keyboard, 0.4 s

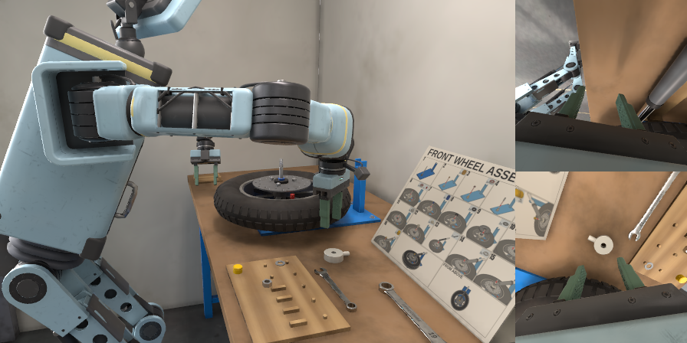R 178 346 875, 1 100 1, -59 1 -81, 57. L -200 379 1348, 2 91 -40, 100 1 7, 57. Base. Camera 449, 0 25 97, 100 2 0

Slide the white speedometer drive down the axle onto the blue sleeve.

R> d11 f44 s17 q6
